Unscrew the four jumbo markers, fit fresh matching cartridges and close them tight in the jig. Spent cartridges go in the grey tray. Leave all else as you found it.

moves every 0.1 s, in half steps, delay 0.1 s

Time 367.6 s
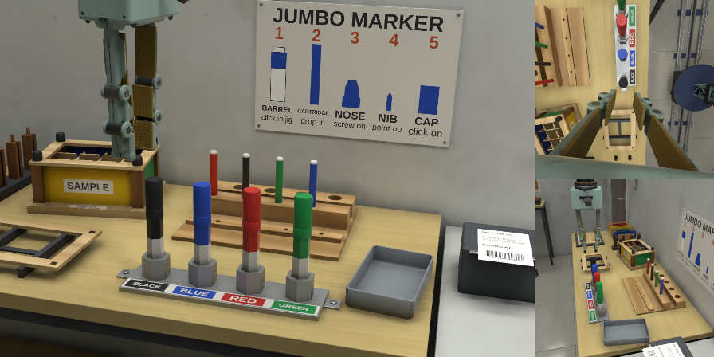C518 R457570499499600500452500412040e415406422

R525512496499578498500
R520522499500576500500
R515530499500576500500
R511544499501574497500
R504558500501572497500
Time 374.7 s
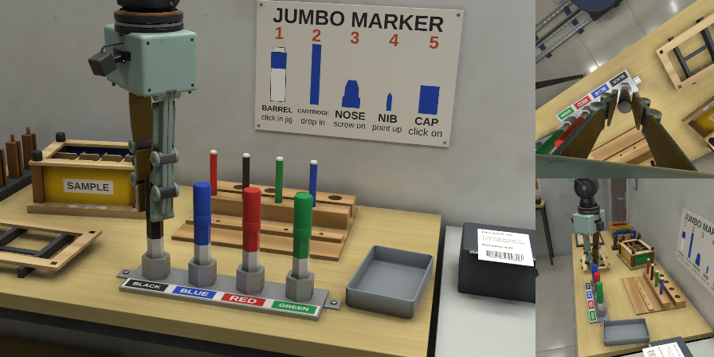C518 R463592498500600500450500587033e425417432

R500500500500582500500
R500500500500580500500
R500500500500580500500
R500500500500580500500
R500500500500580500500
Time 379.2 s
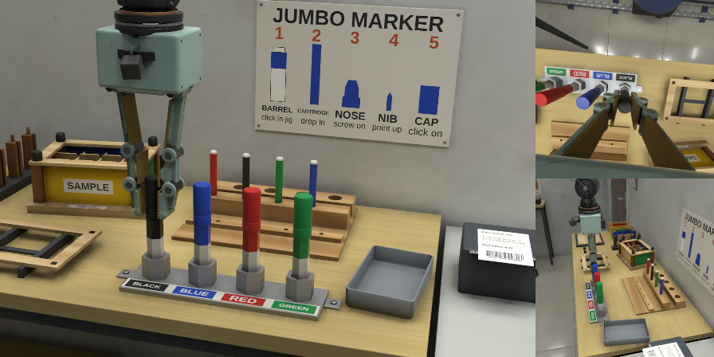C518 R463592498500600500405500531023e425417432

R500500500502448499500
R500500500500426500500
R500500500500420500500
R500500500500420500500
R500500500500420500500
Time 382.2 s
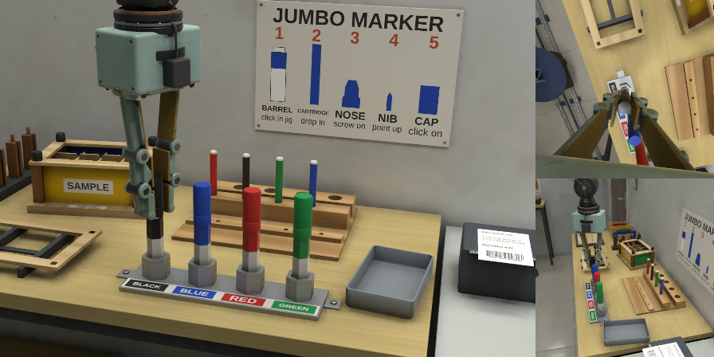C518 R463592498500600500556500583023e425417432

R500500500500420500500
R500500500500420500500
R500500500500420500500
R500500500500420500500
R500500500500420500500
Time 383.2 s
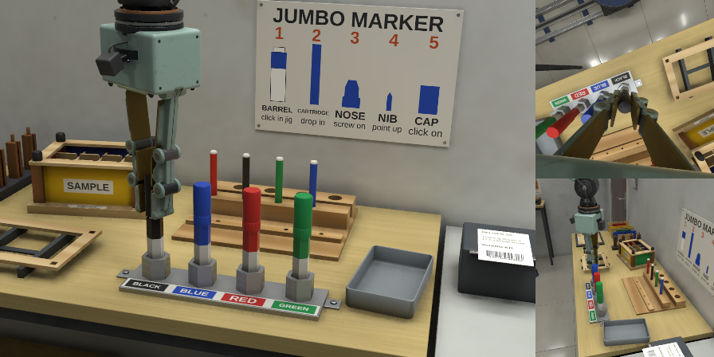C518 R463591498500600500427500568023e425417432

hold
R500500500500502500510
hold
hold
hold
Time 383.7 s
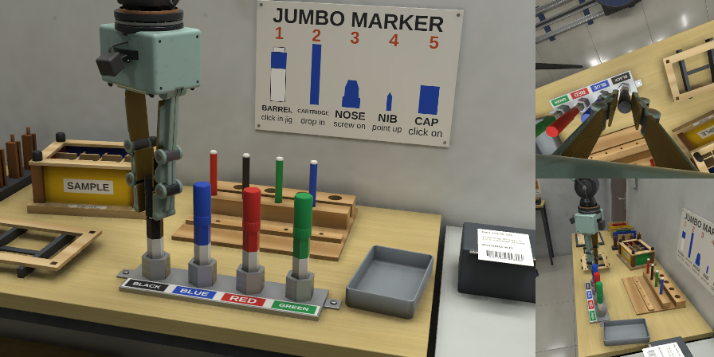C518 R463591498500600500427500568034e425417432

R500500500500510500500
R500500500500540500500
R500500500500568500500
R500500500500580500500
R500500500500582500500
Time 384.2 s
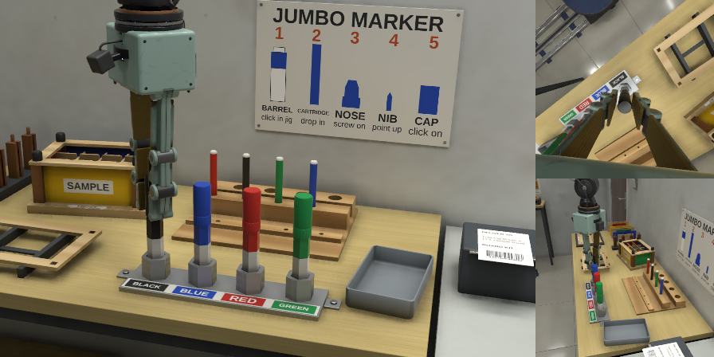C518 R463591498500600500456500590034e425417432

R500500500500582500500
R500500500500580500500
R500500500500580500500
R500500500500580500500
R500500500500580500500
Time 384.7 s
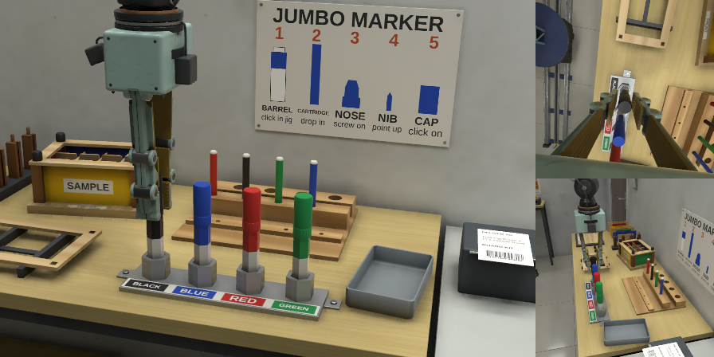C518 R463591498500600500531500595034e425417432

R500500500500580500500
R500500500500580500500
R500500500500580500500
R500500500500580500500
R500500500500580500500
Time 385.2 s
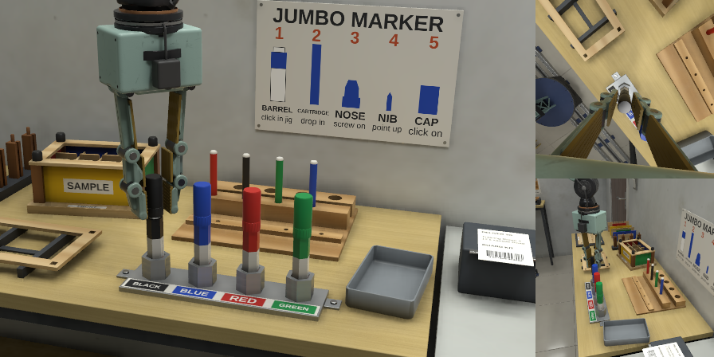C518 R463591498500600500589500546034e425417431

R500500500498580501500
R500500500498580501500
R500500500500582500500
R498500501500582500500
R500500500500580500500
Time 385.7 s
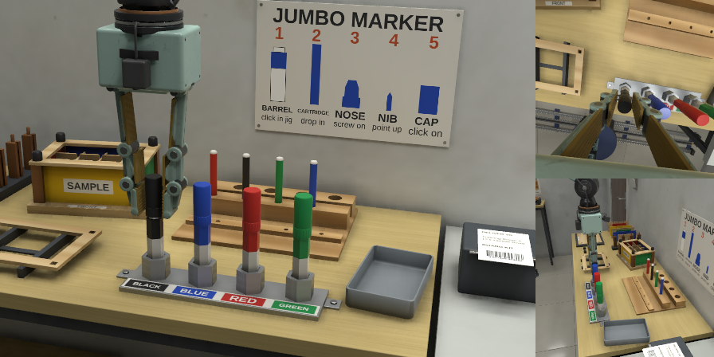C518 R463591498500600500596500471034e425417432

R500500500500580500500
R500500500500580500500
R500500500500580500500
R500500500500580500500
R500498500500580500500
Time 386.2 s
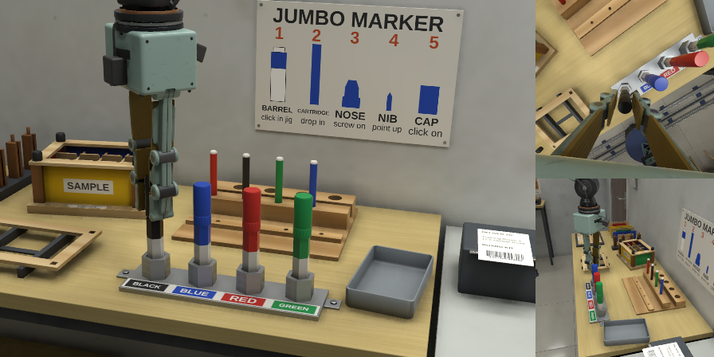C518 R463592498500600500549500413034e425417432

R500500500500580500500
R500502500500580500500
R500500500500580500500
R500500500500580500500
R500500500500580500500
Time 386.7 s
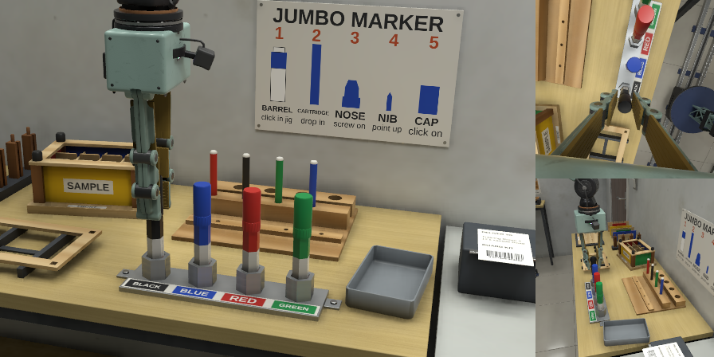C518 R463591498500600500474500403034e425417432

R500500500500580500500
R500500500500580500500
R500500500500580500500
R500500500500582500500
R500500500500580500500
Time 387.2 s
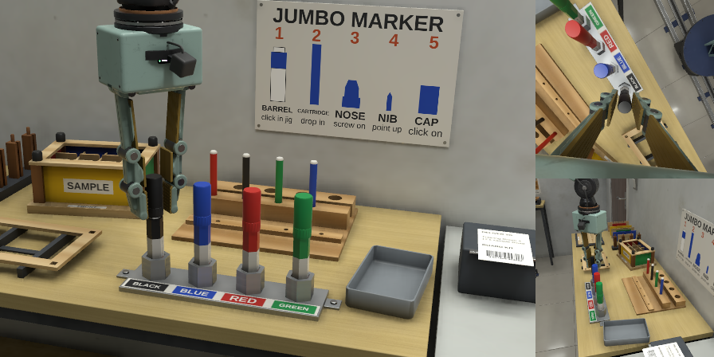C518 R463591498500600500414500449034e425417432

R500500500500580500500
R500500500500580500500
R500500500500580500500
R500500500500566500500
R500500500500534500500
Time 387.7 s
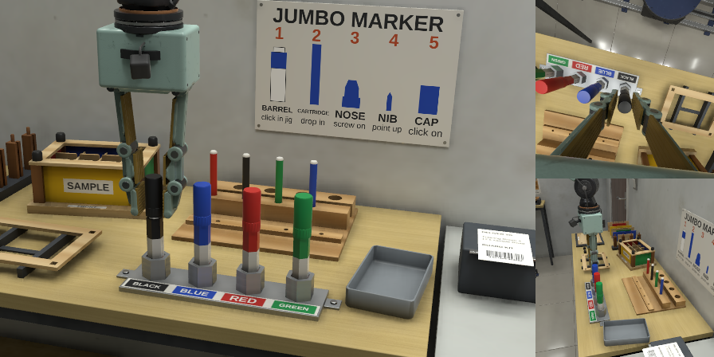C518 R463591498500600500403500522034e425417432

hold
hold
R500500500500498500466
hold
hold
hold
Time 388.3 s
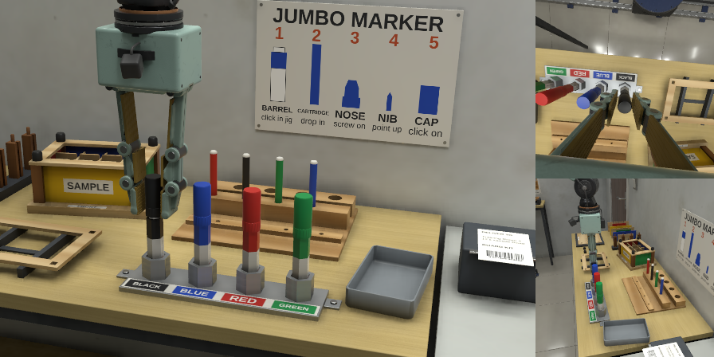C518 R463591498500600500405500530032e425417432

hold
hold
R500500500500496500500
R500500500500470500500
R500500500500438500500
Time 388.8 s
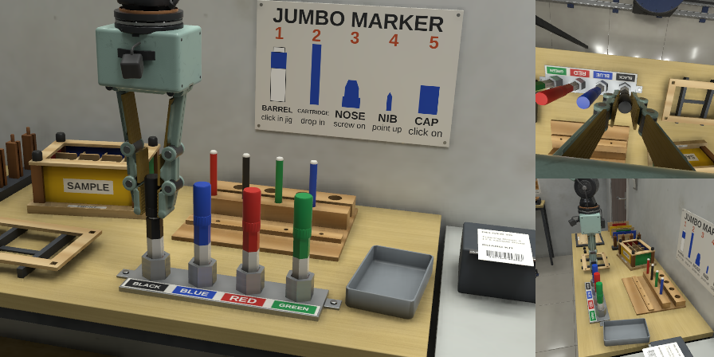C518 R463591498500600500404500529023e425417432

R500500500500422500500
R500500500500420500500
R500500500500418500500
R500500500500418500500
R500500500500420500500
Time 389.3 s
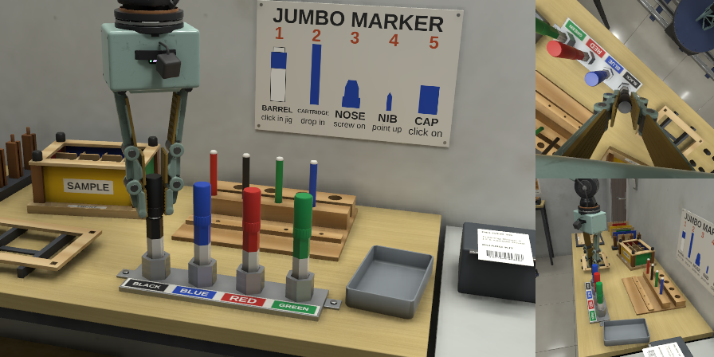C518 R463591498500600500408500461023e425417432

R500500500500420500500
R500500500502420499500
R500500500502420499500
R500500500500420500500
R501500502500420500500
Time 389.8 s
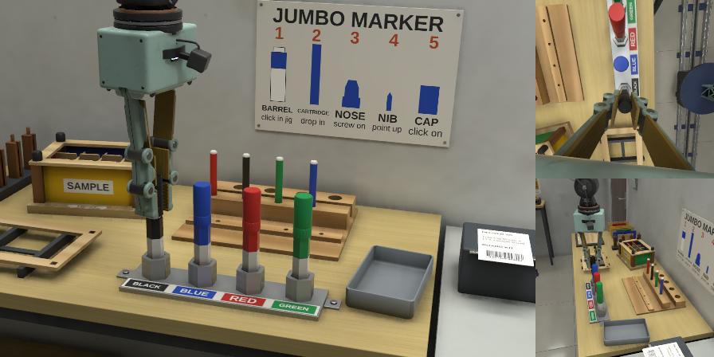C518 R463591498500600500461500408023e424417432

R501500502500418500500
R500500500500418500500
R500500500501420502500
R500500500503420501500
R500500500500420500500
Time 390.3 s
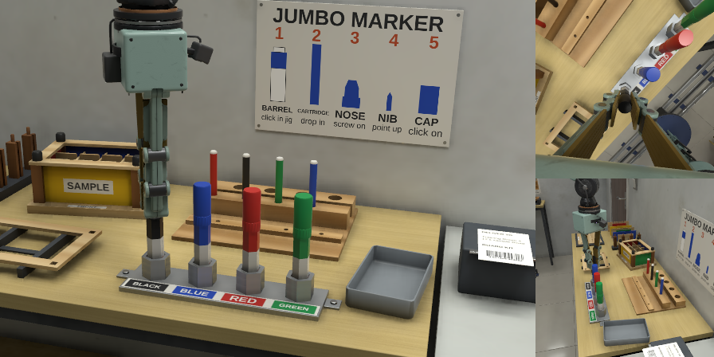C518 R463591498500600499536500407023e425417432

R500500500500420500500
R501500502500420500500
R500500500501420502500
R498500501500420500500
R498500501500420500500
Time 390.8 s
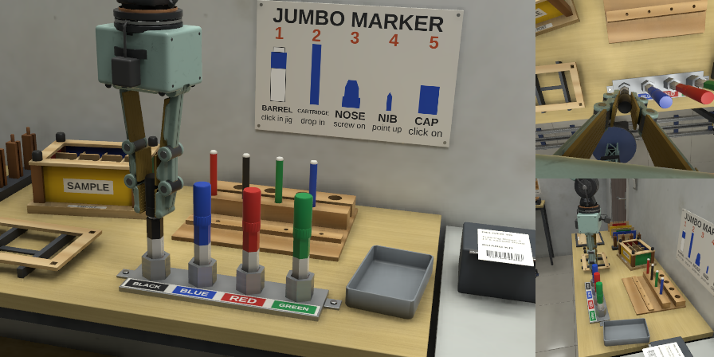C518 R463591498500600500591500459023e425417432

R498500501500418500500
R500500500501418502500
R500500500501420502500
R500500500501420502500
R500500500500420500500
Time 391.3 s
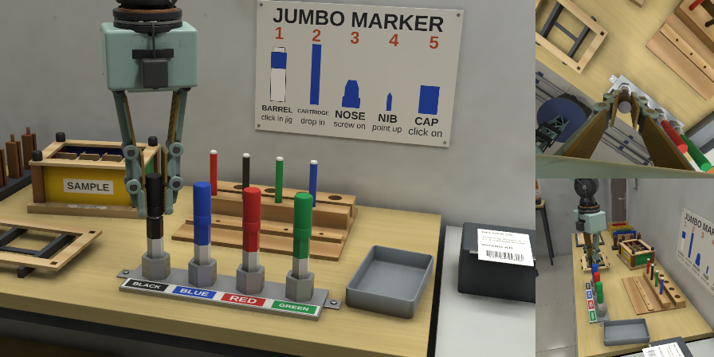C518 R463591498500600500594500534023e424417432

R500500500500420500500
R498500501500420500500
R500500500500420500500
R500500500500420500500
R500500500498418501500
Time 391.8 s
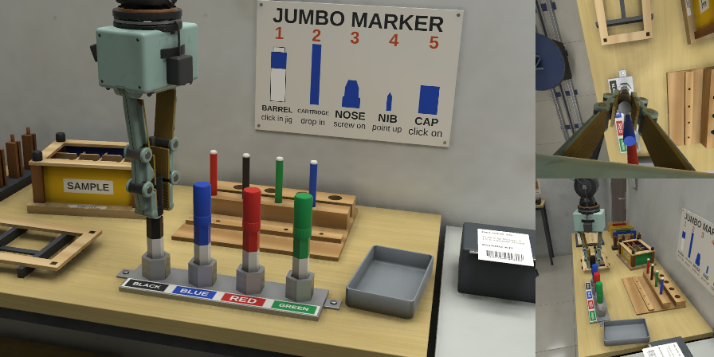C518 R463591498501600500544500590023e424416431

R500500500500420500500
R500500500500420500500
R500500500500420500500
R500500500500420500500
R500500500500420500500
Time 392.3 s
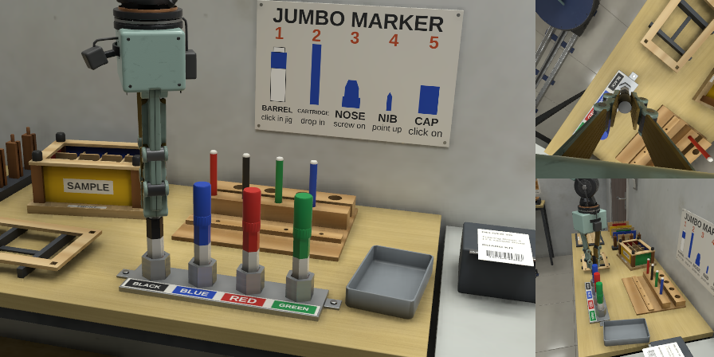C518 R463591498500600500468500595023e424417431

R500500500500426500500
R500500500500456500500
hold
hold
R500500500500500500510
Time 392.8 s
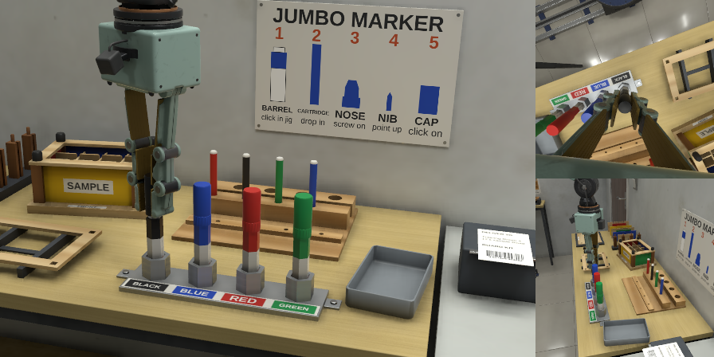C518 R463591498500600500427500568023e424416431

hold
hold
hold
R500500500500502500500
R500500500500522500500
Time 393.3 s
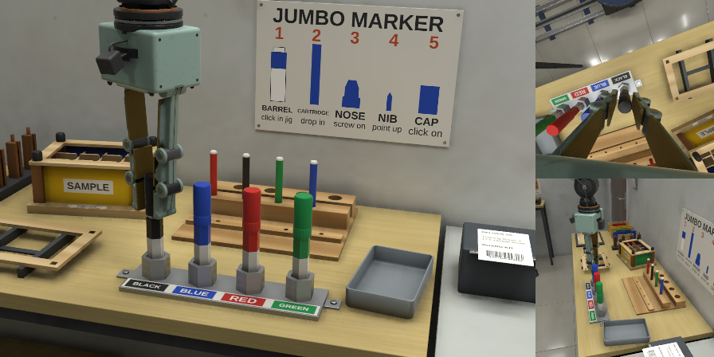C518 R463591498500600500426500568033e424416431

R500500500500554500500
R500500500500574500500
R500500500500580500500
R500500500500580500500
R500500500500580500500
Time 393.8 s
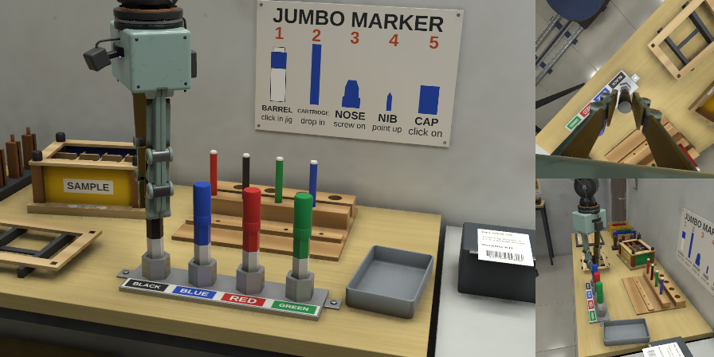C518 R463591498500600500468500595033e424416431

R500500500500580500500
R500500500500580500500
R500500500500580500500
R500500500500580500500
R500500500500578500500
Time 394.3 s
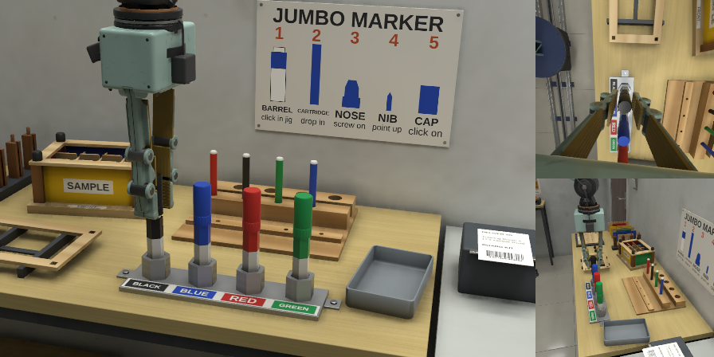C518 R463591498500600500543500590033e424416431

R500500500500578500500
R500500500500574500500
R500500500500546500500
R500500500500516500500
hold
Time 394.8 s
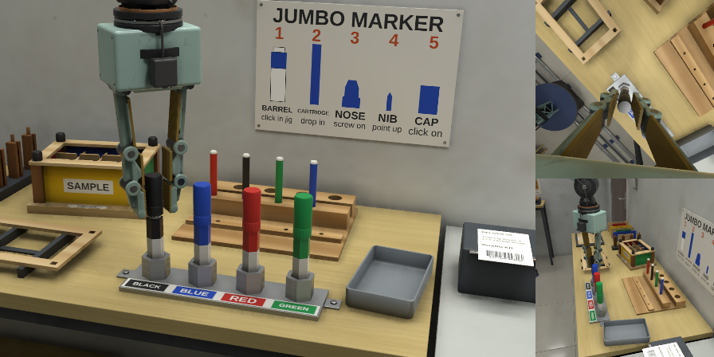C518 R463591498500600500589500545033e424416431

hold
R500500500500498500467
hold
hold
hold
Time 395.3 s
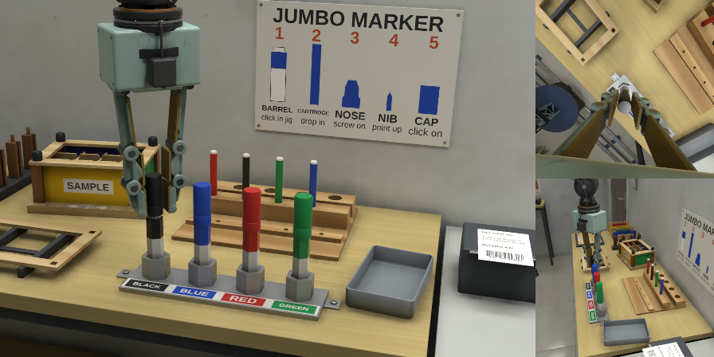C518 R463591498500600500589500545025e424416431

hold
hold
R500500500500494500500
R500500500500466500500
R500500500500436500500
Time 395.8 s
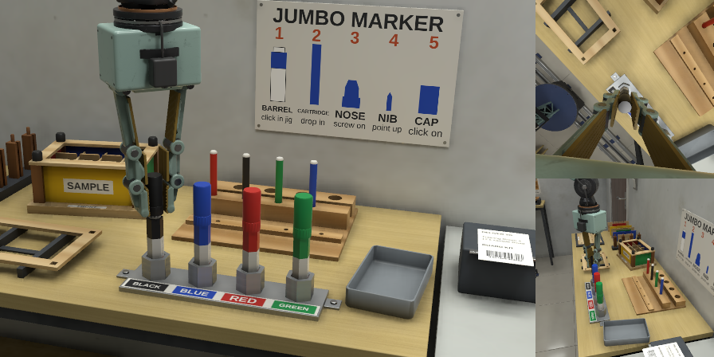C518 R463591498500600500587500549023e424416431

R500500500500422500500
R500500500500420500500
R500500500500420500500
R500500500500422500500
R500500500500420500500
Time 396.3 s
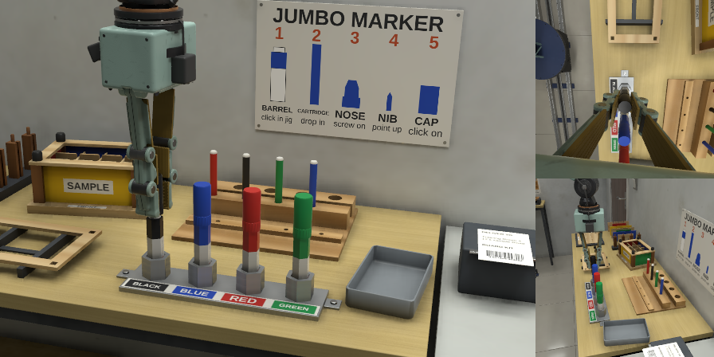C518 R463591498500600500531500595023e425416431

R500500500500420500500
R500500500500420500500
R500500500500420500500
R500500500500420500500
R500500500500422500500
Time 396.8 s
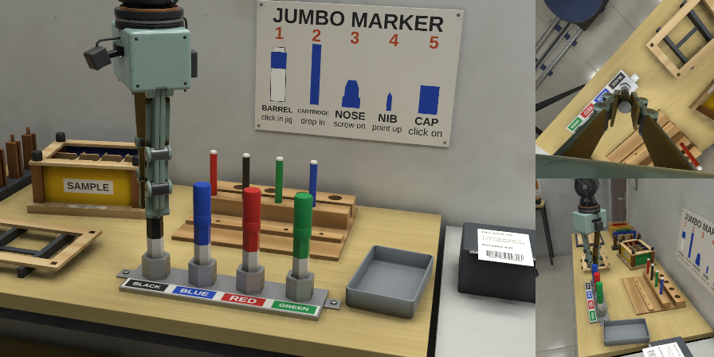C518 R463591498500600500456500590023e425417431

R500498500500436500500
R500496500500468500500
R500494500
hold
R500498500500500500500
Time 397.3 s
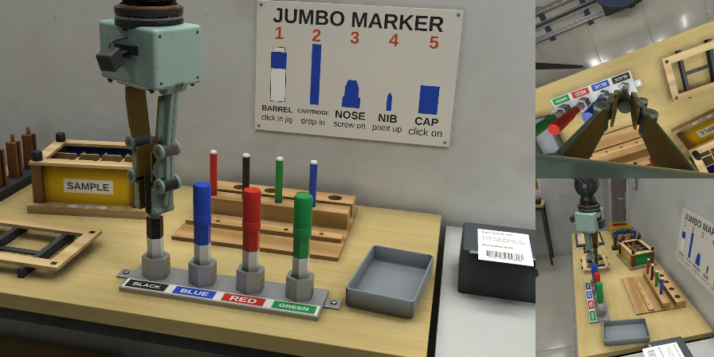C518 R463590498500600500427500568023e424416431

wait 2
R500484500500520500500
R500468500500542500500
R501456506500560500500
R505460518500570500500
R508474532498572501500
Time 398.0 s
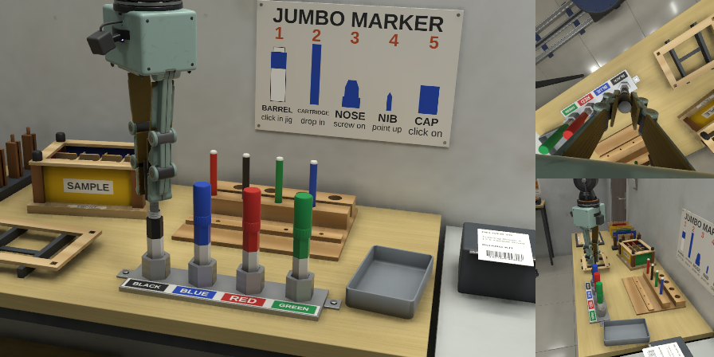C518 R463584498500600501449500586023e423413428

R513490545500572500500
R515502553500574500500
R515506553502574499500
R512516548502574499500
R509526538502574499500
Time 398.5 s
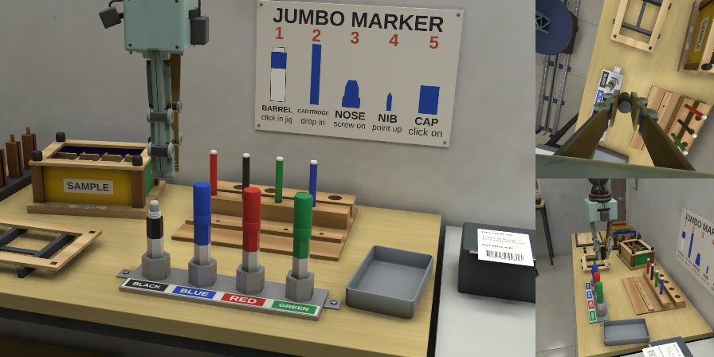C518 R467581510499600499517501599023e424418434

R506538528504574498500
R506550520504574498500
R503560510502574499500
R501570502502574499500
R500572500502572499500
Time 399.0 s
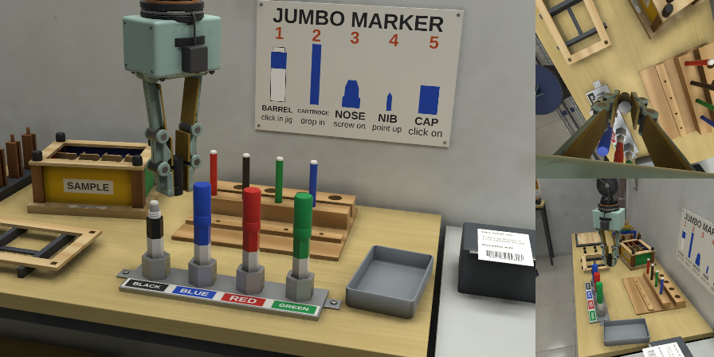C518 R468592517499600499577501564023e427427442

R500570500502572499500
R500568500500570500500
R500562500501566497500
R499550498501552497500
R499536498502536499500
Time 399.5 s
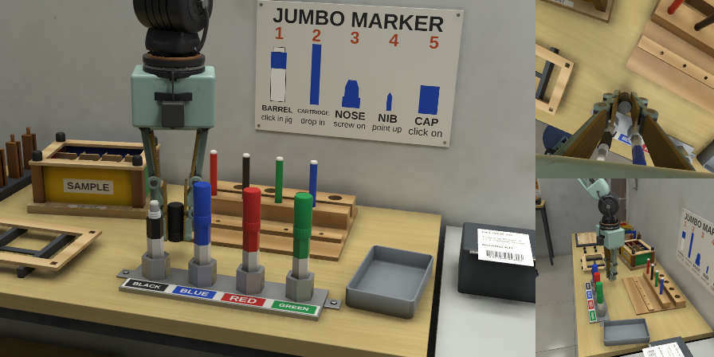C518 R468611517500600499600500501023e431438450

R499522498502524499500
R500516500500516500500
R500506500500508500500
hold
hold
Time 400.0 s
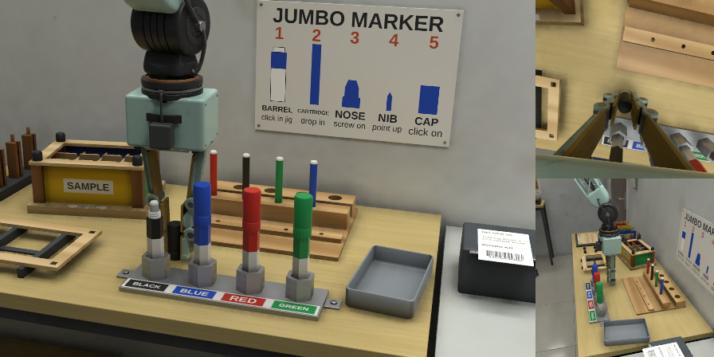C518 R468617517500600500598500479023e432441452

R500500500500500500516
hold
hold
hold
hold
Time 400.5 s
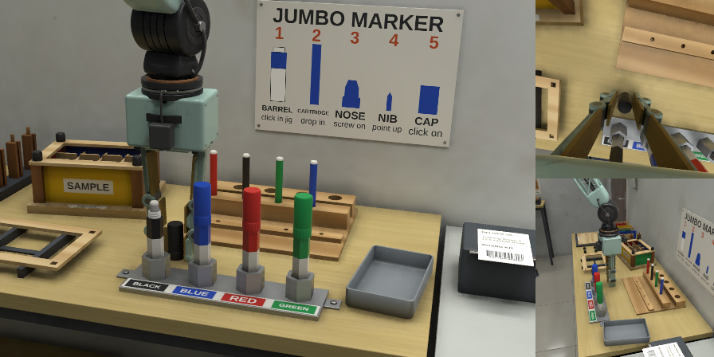C518 R468617517500600500598500479040e432441452

hold
R500488500500512500500
R500466500500534500500
R500442500500556500500
R500430500500572500500
